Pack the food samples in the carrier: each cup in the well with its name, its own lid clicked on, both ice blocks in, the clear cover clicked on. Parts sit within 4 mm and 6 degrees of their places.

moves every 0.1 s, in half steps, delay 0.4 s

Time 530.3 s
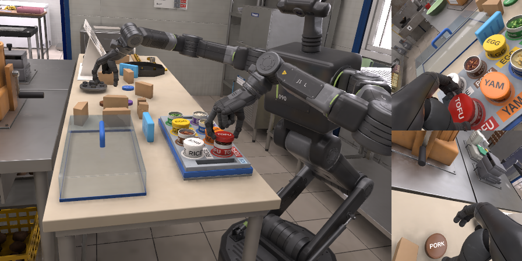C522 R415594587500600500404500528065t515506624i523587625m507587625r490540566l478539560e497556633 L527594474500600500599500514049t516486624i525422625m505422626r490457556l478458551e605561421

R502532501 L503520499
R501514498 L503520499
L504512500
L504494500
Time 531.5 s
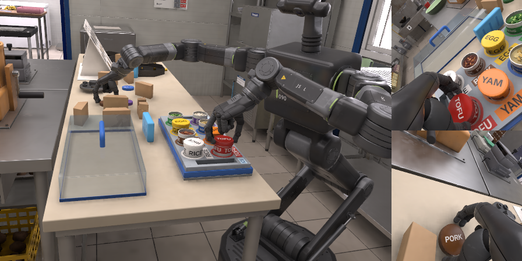C522 R415612588500600500404500528065t515506624i523587625m507587625r490540566l478539560e498561635 L527596474500600500599500515049t516486624i525422625m505422625r490457556l478458551e606563421

Rt500505500 Lt500501500i500499500m499500500
Rt500505500i500495500m500495500 L503496499t500501500m499499500
Rt500504500i500495500m500495500 L509476496t500501500i500498500m500498500
Rt500499500i500495500m500495500 L519456490t500501500i500498500m500498500
Rt500499500i500501500m500495500 L545452476t500504500i500496500m500496500r500500501l500500501
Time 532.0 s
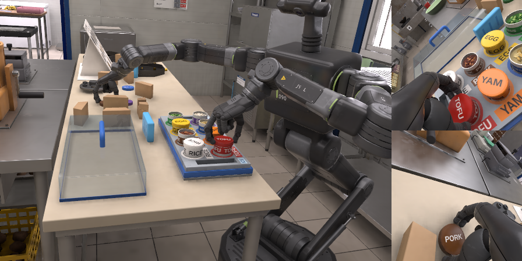C522 R415613588500600500404500528061t515508624i523585625m507585625r490540566l478539560e498561635 L527597474500600500599500515050t516487624i525422625m505421626r490457556l478458551e606563421

Rt501515499i500495500m500495499r500500499l500500499 L568458462t500507500i499492500m501492500r500501504l501502503
Rt502532494i499488498m499489497r500500497l501500497 L580474453t499505500i499494500m501494500r500503505l501503504
Rt503543488i498480496m499483494 L580488453t499502500i499497500m501497500r500502506l500501503
Rt503539489m499482494r500500497l501501497 L566498463501500498500r500501503l500500502
